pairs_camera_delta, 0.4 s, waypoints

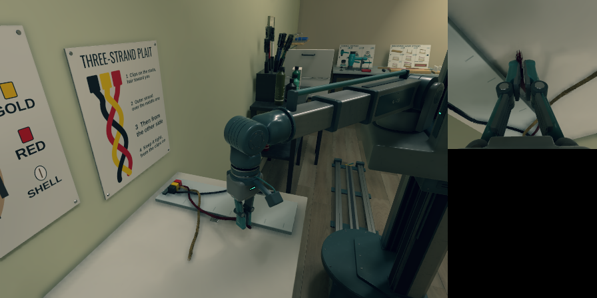R 49 176 625, 1 90 43, -79 28 -55, 5. Base. Camera 1271, -2 -90 -43

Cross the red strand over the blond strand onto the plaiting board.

position x=+83 y=-34 z=+105 rotation rx=-0.7 ry=-30.7 rz=-14.9 grip=-5 | base forward=+0 left=+0 turn_left=+0.0
